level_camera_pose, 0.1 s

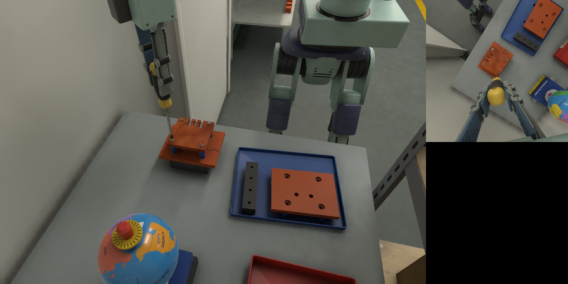R -113 319 446, -1 100 0, 59 0 -81, 31. Base. Camera 589, -2 75 66, 100 3 0
R472580362499600500559500419031 B500500500

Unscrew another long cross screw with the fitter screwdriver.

R472579362499600499530500405022
